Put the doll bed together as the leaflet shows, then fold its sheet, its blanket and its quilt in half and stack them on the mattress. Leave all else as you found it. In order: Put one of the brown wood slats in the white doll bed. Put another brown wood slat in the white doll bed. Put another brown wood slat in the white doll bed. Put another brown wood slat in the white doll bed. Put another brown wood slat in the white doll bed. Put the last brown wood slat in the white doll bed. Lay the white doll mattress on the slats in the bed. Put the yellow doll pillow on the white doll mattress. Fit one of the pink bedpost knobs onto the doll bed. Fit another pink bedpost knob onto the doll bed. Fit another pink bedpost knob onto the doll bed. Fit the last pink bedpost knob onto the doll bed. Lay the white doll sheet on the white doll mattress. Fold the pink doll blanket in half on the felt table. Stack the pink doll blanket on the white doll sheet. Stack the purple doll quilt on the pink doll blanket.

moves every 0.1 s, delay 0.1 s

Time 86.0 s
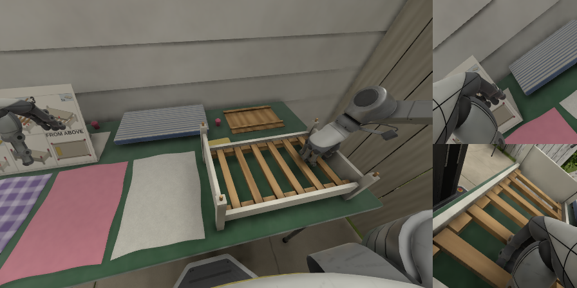C546 R586609335512599503404512475038t511502634i524555632m506557633r490557630e642521276 L389567319500600500521500402104t509510633i525388635m506387635r489387631e344532224 E488546

Rt500499499
Rt501504500i500500501m500499500r499500500
Rt501506500m500501501
Rt501508500
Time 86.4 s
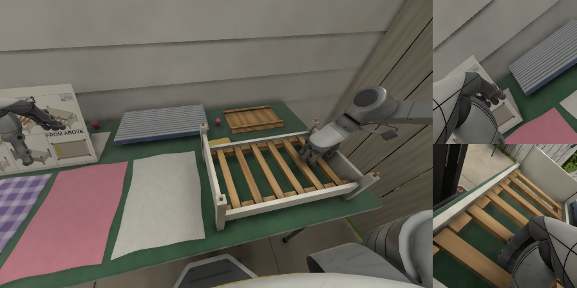C546 R586609335512599503404512475037t510501633i524555633m506555632r490557629e642521276 L389567319500600500521500402104t509510633i525388635m506387635r489387631e344532224 E488546

Rt501507500i500501501m500501501
Rt501506501
R500496499t501504500
R500492499t500502500
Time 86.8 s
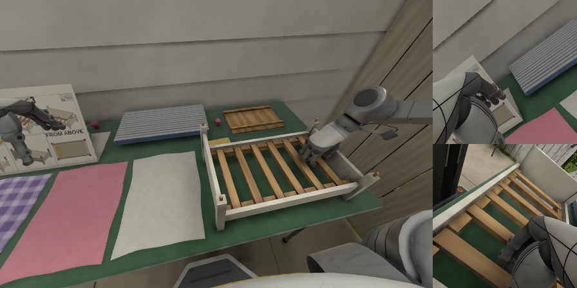C546 R586609335512599503404512475030t512510634i524556634m506556633r489557629e642521276 L389567319500600500521500402104t509510633i525388635m506387635r489387631e344532224 E488546

R499488499t500501500
R499484499
R497480499r499500500
R495477498500499500500
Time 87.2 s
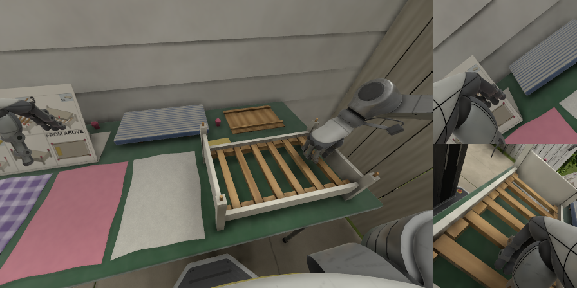C546 R586603335512599503404512475028t512512634i524556634m506556633r489557629e643521275 L389567318500600500521500402104t509510633i525388635m506387635r489387631e344532224 E488546

R493475499500498500500
R491473500499496500500
R489476502499492501500
R489479504499488501500
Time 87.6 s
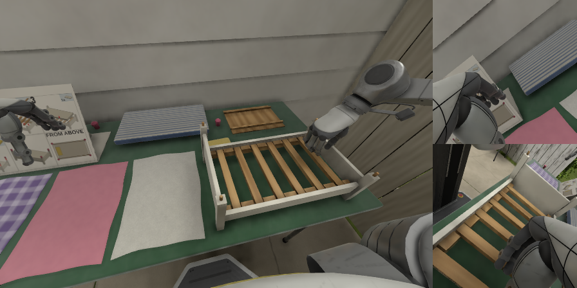C546 R582592335511599503405512470027t512512634i524556634m506556633r488557629e643520274 L389567319500600500521500402104t509510633i525388635m506387635r489387631e344532224 E488546

R489482506499484501500
R489483507499482502500e489492525
R490484507499482502500
R490485507499482501500
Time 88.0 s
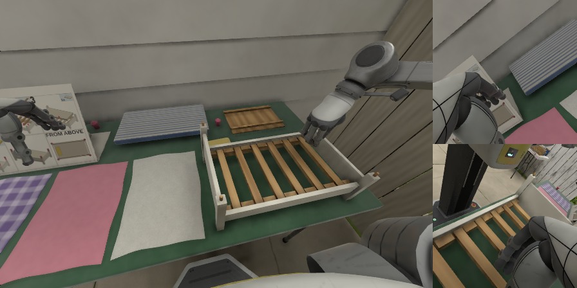C546 R577584338508600505415509448027t512512634i524556634m506556633r488557629e640518282 L389567318500600500521500402104t509510633i525388635m506387635r489387631e344532224 E488546

R491488507499482501500
R492490508499482501500
R492493507499481500500
R492495507498481500500
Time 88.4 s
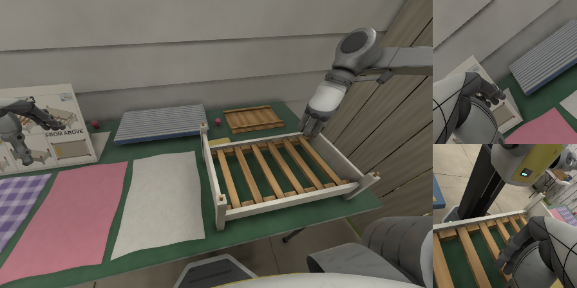C546 R574579341504600505433506426027t512512634i524556634m506556633r488557629e635515292 L389567318500600500521500402104t509510633i525388635m506387635r489387631e344532224 E488546

R493496508498482500500
R493496508499482500500
R493496508499482500500
R493496508499481500500
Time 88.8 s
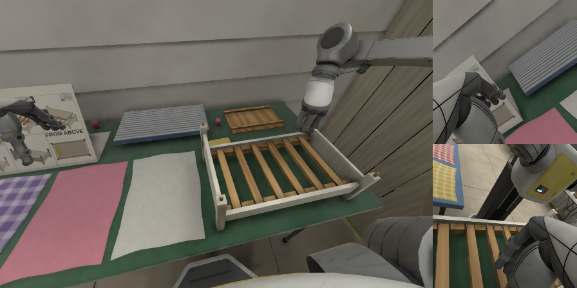C546 R571578344503600503453504412027t512512634i524556634m506556633r488557629e628513302 L389567318500600500521500402104t509510633i525388635m506387635r489387631e344532224 E488546

R493496508499481500500e481494521
R493496508499482500500
R493495508499482500500
R493496508499482500500
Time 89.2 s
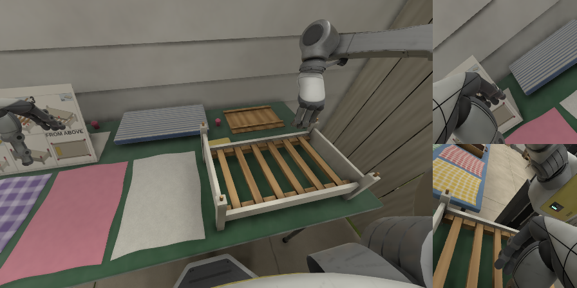C546 R567576349501600502483502401027t512512634i524556634m506556633r488557629e621512310 L389567318500600500521500402104t509510633i525388635m506387635r489387631e344532224 E488546

R493496508499482500500
R492497508499481500500
R491497509499481500500
R491497509500483500500
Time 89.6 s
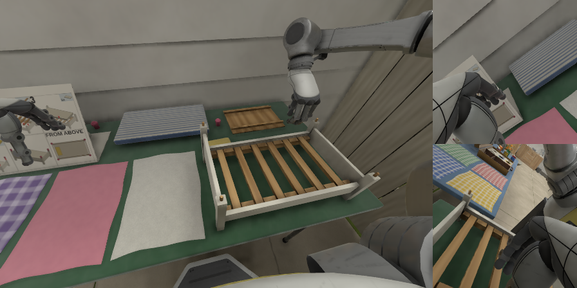C546 R564575353500600500512500401027t512512634i524556634m506556633r488557629e614511317 L389567318500600500521500402104t509510633i525388635m506387635r489387631e344532223 E488546

R494498505500490500500
hold
hold
R502499499501500500500
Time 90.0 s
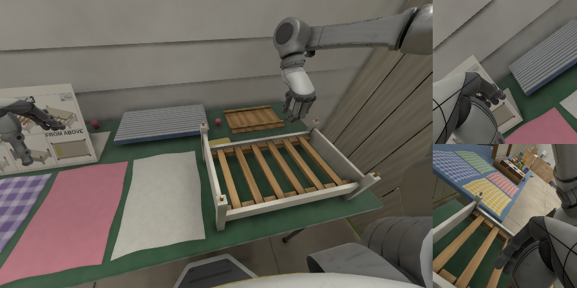C546 R562574355500600499524499403027t512512634i524556634m506556633r488557629e609511321 L389567318500600500521500402104t509510633i525388635m506387635r489387631e345531223 E488546

hold
R499500500500499500500t503518500i501514501m500515502r500515502
R495499504500492500500t502514500i501519501r501514501 L501501502
R491498509500485500500t501507500i500519501m500516501r501516501e480491511 L502502506500499501500
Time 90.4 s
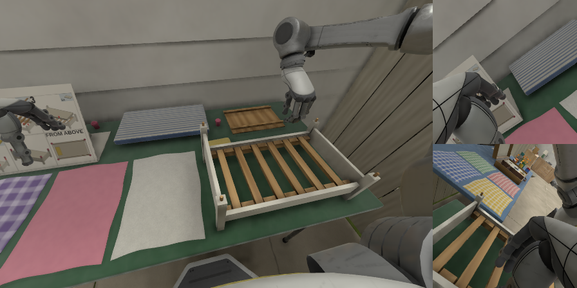C546 R561575355500600500527500404026t514521634i525564635m507565635r488565631e609511321 L389567318500600500521500402104t509510633i525388635m506387635r489387631e344532224 E488546

R488498511500482500500t499495499i500514500m500514500r500512500e473483511 L503504510500499502500
R488497511500481500500t499491500i500511500m500514500r500513501e472482509 L504505512500499502500
R488497510501481500500t498490500i500511500m500513500r500513500e475488509 L505506514500498502500
R488497510501481500500t498489500i500511500m500511500r500513500e478493509 L506506516500498503500
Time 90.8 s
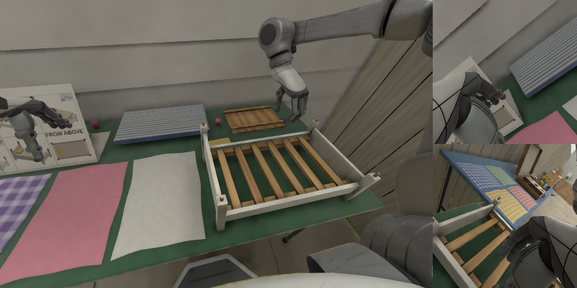C546 R557574360500600499549499413045t514520634i525581635m507581635r489580631e600505325 L390569322498600499522500403104t509510633i525388635m506387635r489387631e344536231 E488546

R489498510500482500500t498489500i500511500m500510500r500512500e477490507 L507507518500498503500
R489498511500482500500t498489500i500511500m500510500r500511500e477489506 L507507519500498503500
R488497511501481500500t498490500i500510500m500511500r500510500e480493506 L506508520500498503500
R489497510501481500500t498490500i500510500m500511500r500510500e483497506 L506508520500497503500
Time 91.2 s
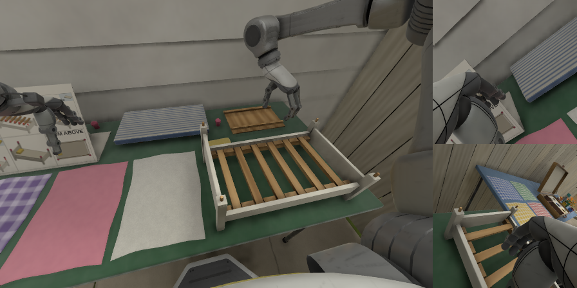C546 R551573365500600499574499433077t511504634i525598636m507597635r489598632e590501327 L393573332494600498526500403104t509510633i525388635m506387635r489387631e345543244 E488546

R489498510501482500500t498490499i500508500m500511500r500510500e484497505 L507508520500497503500
R488498510501482500500t499491499i500509499m500510500r500509500 L506507520501498503500
R488499510500482500500t499494499r500506500 L505508520501499503500
R487500511500481500500 L504508520500498503500
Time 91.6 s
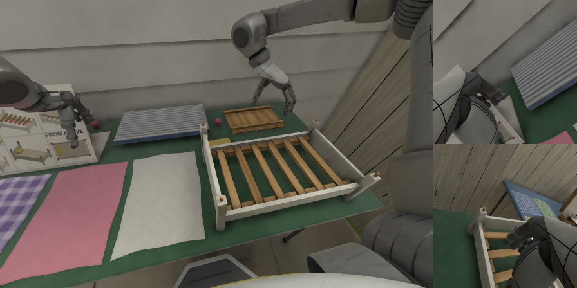C546 R545573370500600500590500456103t509491633i525610635m507611635r489611632e584499329 L395577341490599498529501404104t509510633i525388635m506387635r489387631e348547256 E488546

R486501512501481500500 L502508520
R485501511501482500500i500501500 L500508520501499502500
R485502510501482500500 L498509519
R485502511501482500500 L497508519
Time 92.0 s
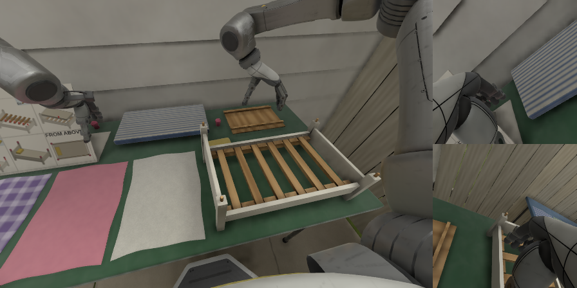C546 R539573376500600500599500483103t509490633i525613635m507613635r489613632e578498331 L395581350487599497531501405104t509510633i525388635m506387635r489387631e351550264 E488546

R485502512500481500500 L496508519
R485502512500481500500 L496508520500500501500
R485502511501482501500 L495508520
R485502511501482501500 L495508519
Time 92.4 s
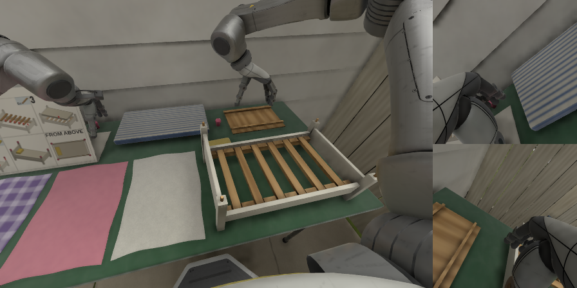C546 R532575381501600499599499512103t509490633i525613635m507613635r489613632e574498332 L393585359486599497531501405104t509510633i525388635m506387635r489387631e354553269 E488546

R485502511501481500500 L494508519
R485502511501481500500e491500502 L494508520
R485502511500482501500e492500502 L495509519
R486502511500482501500 L495509519
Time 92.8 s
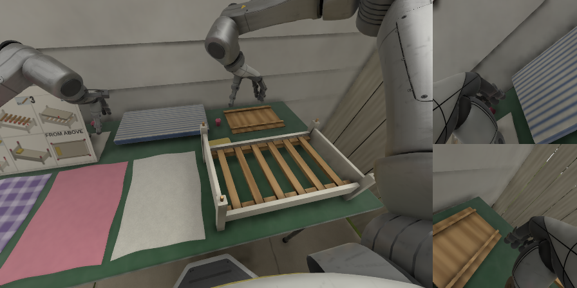C546 R525576387501600500592499540103t509490633i525613635m507613635r489613632e571498333 L390590368486599496531501405104t509510633i525388635m506387635r489387631e356555274 E488546

R486502511501482500500 L495508519
R485503511501482501500e498509505 L495508518e508510511
R484505511501481501500 L495508516
R485508512501481501500 L494509515
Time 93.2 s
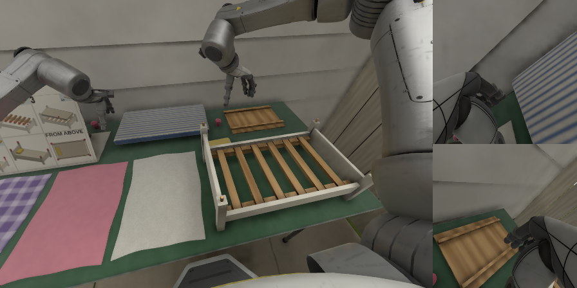C546 R518577392501600500577500564103t509490633i525613635m507613635r489613632e569499333 L387594377487599496531501405104t509510633i525388635m506387635r489387631e360558278 E488546

R484509511500482501500 L494509512
R484511510500482501500 L494509510
R483512510501482502500 L495510508
R483513510501481502500 L495510507
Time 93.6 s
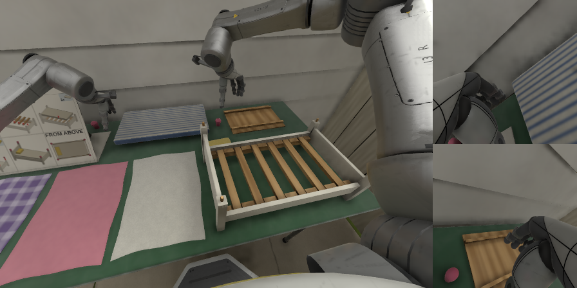C546 R510582397500600499556500583103t509490633i525613635m507613635r489613632e568503335 L385599382486599497531501405104t509510633i525388635m506387635r489387631e362560281 E488546

R484513510501481502500 L494510506
R484512511501482502500 L494510505
R484512511501482502500 L496510504
R484512511501482502500 L496509504
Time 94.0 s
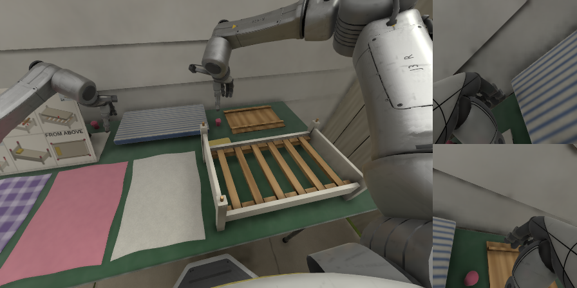C546 R502588402499600500530501595103t509490633i525613635m507613635r489613632e568507338 L382604385486599497531501405104t509510633i525388635m506387635r489387631e363562282 E488546

R484513510500482502500 L497508503
R484514510500483502500 L498508502
R486515508501485502500 L499508501
R488518506501488502500 L499507500
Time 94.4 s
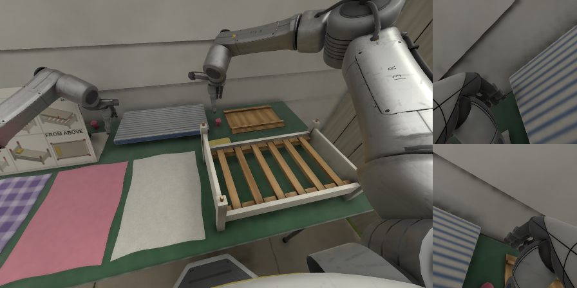C546 R494594407498600499504501600103t509490633i525613635m507613635r489613632e567514340 L380608387486599497531501405104t509510633i525388635m506387635r489387631e364564282 E488546

R491521503500493501500 L500506500
R494523500500497501500 L501506500
R496523499 L501506499
R498521499 L500506499
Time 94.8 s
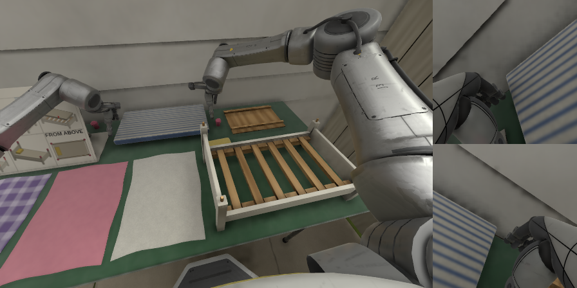C546 R490604408497600499494501600103t509490633i525613635m507613635r489613632e565521342 L380611387486599497531502405104t509510633i525388635m506387635r489387631e364566282 E488546

R499518498 L501506499
R500515498 L501505499
R500513499 L501504499
R501512499 L501503499
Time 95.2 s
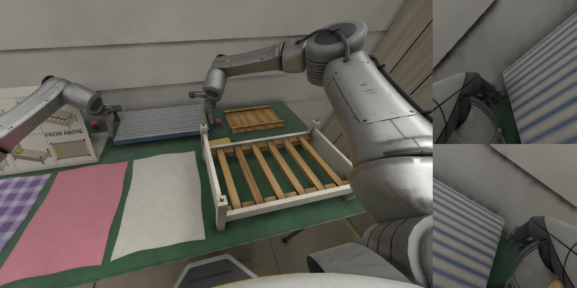C546 R489612408497600499494501600103t509490633i525613635m507613635r489613632e564526344 L380614387486599497531502405104t509510633i525388635m506387635r489387631e364567282 E488546

R502509499 L501502499
R501505499
R501502499 L501499499
hold
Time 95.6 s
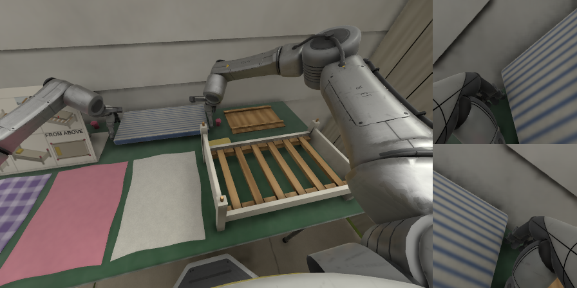C546 R489616408497600499494501600103t509490633i525613635m507613635r489613632e563528344 L380615387486599497531502405104t509510633i525388635m506387635r489387631e364567282 E488546

hold
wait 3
L502497498
hold
hold
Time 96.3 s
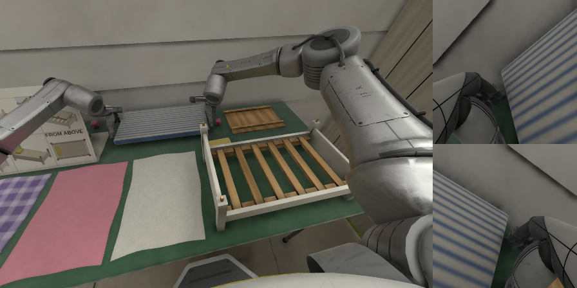C546 R490616408497600499494501600103t509490633i525613635m507613635r489613632e563528344 L380615387486599497531502405104t509510633i525388635m506387635r489387631e364567282 E488546

hold
R500499499 L502499500
R499499499 L503499500
R499499499 L503499500
R498499499 L504499500501499500500
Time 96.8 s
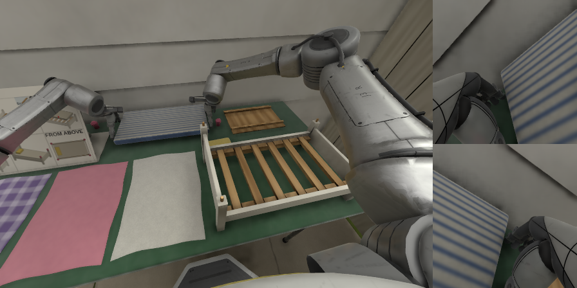C546 R489616408497600499494501600103t509490633i525613635m507613635r489613632e563528344 L381615387486599497531502405104t509510633i525388635m506387635r489387631e364567282 E488546

R498498498 L504499500e504506503
R498498498 L504499500
R498499499 L504499500
R498499499 L504499500
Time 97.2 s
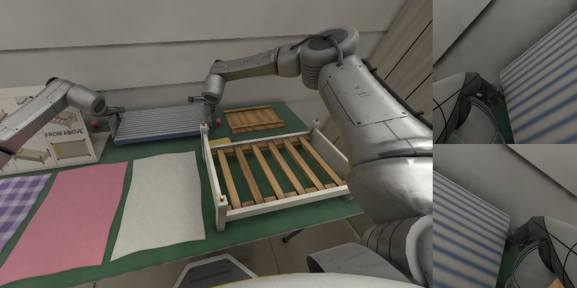C546 R488615408497600499494501600103t509490633i525613635m507613635r489613632e562528345 L382615388486599498532502405104t509510633i525388635m506387635r489387631e365569283 E488546

L505499500
R498499498
hold
L504499500i501500500
Ri501499500
Li502500500
R498498498i502500500
R498496499 L504497500
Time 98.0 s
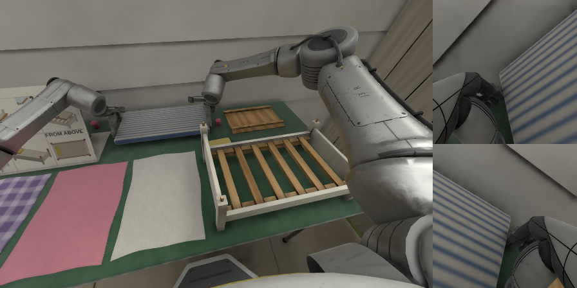C546 R488615408497600499493501600103t509490633i524611635m507613635r489613632e562528345 L382615388486599498532502405104t509510633i524388635m506387635r489387631e365569283 E488546

R498494499 L505494500
R498492498i502500500 L505491500
R499490498i502499500 L505489500i502499500
R499488498i502498501 L505488500
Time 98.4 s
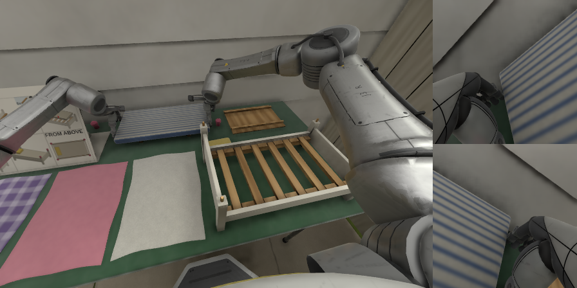C546 R488614408497600499494501600103t509490633i525612635m507613635r489613632e562527344 L382614388486599498532502405104t509510633i524388635m506387635r489387631e365568283 E488546

R499488498i501497501e496494499 L505488500t500501500
R499488498i501496501 L505488500
R498488498i501495501 L505487500
R499489498 L506488500
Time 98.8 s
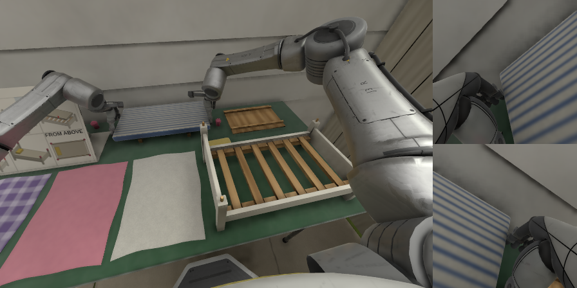C546 R489610408497600499494501600103t509489633i524610635m507613635r489613632e563524344 L383610388486599498532502405104t509511633i525388635m506387635r489387631e365566283 E488546

R499490498i502496501 L506489500
R498492498i502496501 L505491500
R498494498i502495501 L505493500
Rt500502500i501494501
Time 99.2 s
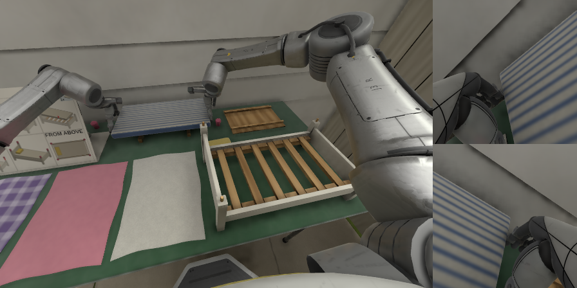C546 R489606408497600499494500600103t509489633i524608636m507613635r489613632e564522343 L383606388486599498532502405104t509511633i525388635m506387635r489387631e365564284 E488546

Ri501493502 Lt500499500
hold
Rt500503501
Rt501505501i502495501 Lt500498501
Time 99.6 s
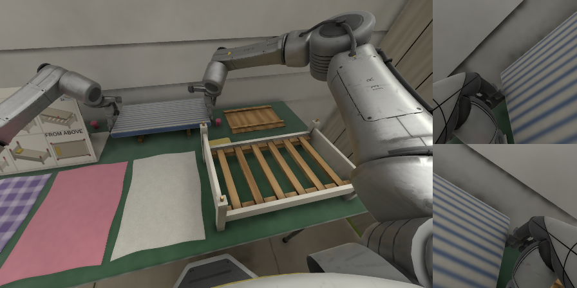C546 R489605409497600499494500600103t509488632i524605637m507613635r489613632e564522343 L383605388486599498532502405104t509511632i525388635m506387635r489387631e365564284 E488546

R498497497 L504496500
R499493497t501506502 L506492500
R502488497t501505501 L509488499
R504484497 L511483499
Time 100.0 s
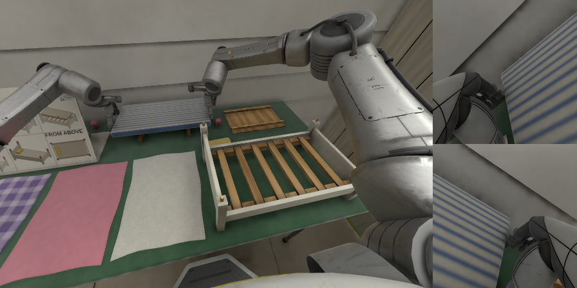C546 R490604408497600499494501600103t509489632i524605637m507613635r489613632e564521343 L384604388486599498531502405104t509510633i526388635m506387635r489387631e365563284 E488546

R505481497 L512478500
R506478498i503496501 L514475500i500499500
R507476497 L515474499
R508474496 L516473498
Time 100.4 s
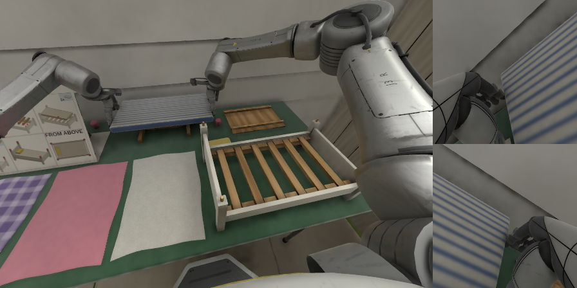C546 R493597408497600499494501600101t509492633i524605637m507613635r489613632e568518341 L387597388486599498531502405104t509509633i525388635m506387635r489387631e365559286 E488546

R508473496i502495501 L516473496t500501499e508491511
R508474495 L516474494500498500500e507493509
R509475493500499500500 L517475493
R509475492 L518475491500498500500
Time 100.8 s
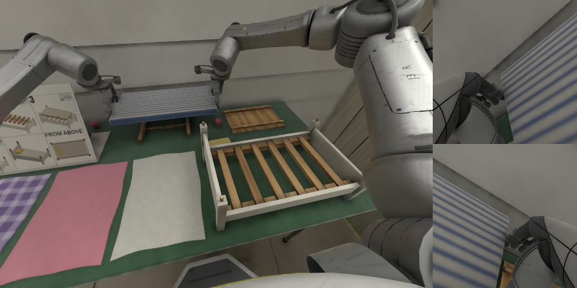C546 R498587408497600499494501600100t509492633i525605637m507613635r489613632e574513338 L392586386486599498532503405104t509508633i525388635m506387635r489387631e366555287 E488546

R510476491500499500500 L518476489t500503500
R510476490501498500500 L518476488499497500500
R510476490 L518477487
R510476490500499500500i501496501 L518477487500497500500
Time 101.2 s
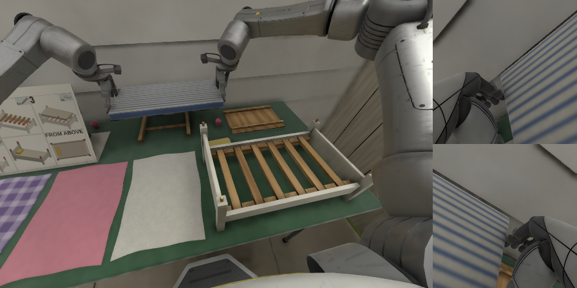C546 R503577405497600500492500600100t509492633i525604637m507613635r489613632e581508335 L398577382486599498533503406104t509510633i524388635m506387635r489387631e367550288 E488546

R509476490 L517477488
R509477490500499500500 L516478488499498500500
R508479491500498500500 L515479488499498500500
R507482492 L514482490499497500500
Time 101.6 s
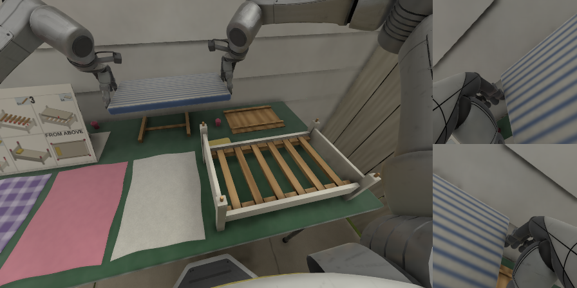C546 R508569402497600500490500600100t509492633i525605637m507613635r489613632e587504331 L403569377487599498535503406104t509511633i525388635m506387635r489387631e367545289 E488546

R505486493 L512486492
R503489494 L509490494
R500492495i502497501 L507492496i501499499
hold
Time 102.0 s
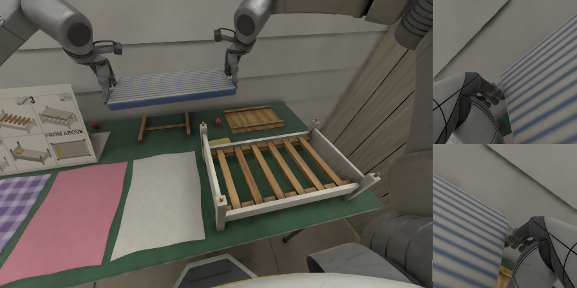C546 R512563400497600499489500599100t509492633i524604637m507613635r489613632e591503328 L407563373487599497536502407104t509511633i525388635m506387635r489387631e368542290 E488546

hold
R497498498i502497500 Li501502501
Ri502498500 Li501504502
Li501505502
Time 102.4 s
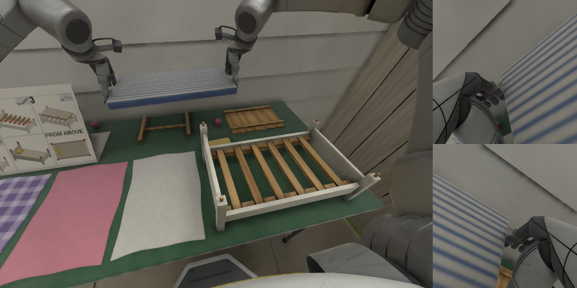C546 R512561399497600499489500599100t509492633i525605637m507613635r489613632e591502328 L408561373487599497536502407104t509511633i525388635m506387635r489387631e368541290 E488546

Ri501499500 Lt500499500i501504501
B499499499
Ri501498501 Lt500497500 B497498498
Ri501497501 B495497497
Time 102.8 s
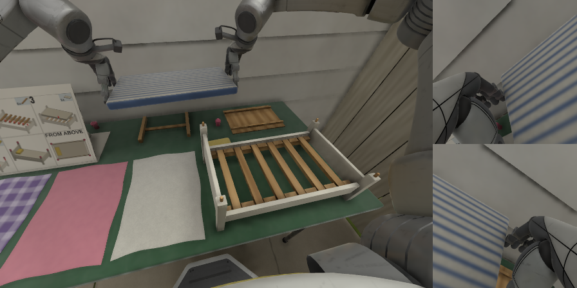C546 R513561399497600499488501599099t509493633i525604636m507613635r489613632e591502327 L408561373487599497536502407104t509511632i525391636m506387635r489387631e368541290 E488546

Ri501498501 Lt500497501i501503501 B494497496
Ri501498500 Lt500497501i501504501 B493496496
Ri501499500 B493496496
Lt501496501 B492495495
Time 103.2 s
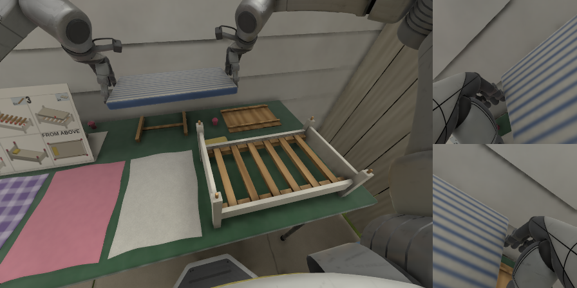C546 R512561399497600499488501599100t509493633i525605637m507613635r489613632e592502327 L408561373487599497536502407104t509510633i525391636m506387635r489387631e368541290 E488546

Ri501500500 Lt501496501i500504501 B491495494
B491495494
Li500505501 B492495495
Ri501499500 B492495495
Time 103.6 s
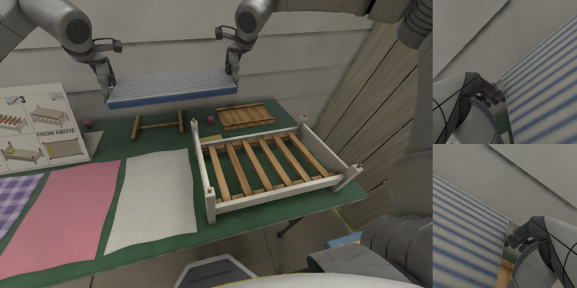C546 R512561399497600499488501599099t509493633i524605637m507613635r489613632e591502328 L408561373487599497536502407102t509508633i524394636m506387635r489387631e368541290 E488546

Li501504501 B492495495
Li501502501 B493496495
Ri501498501 B494497496
Ri501499500 B495497497
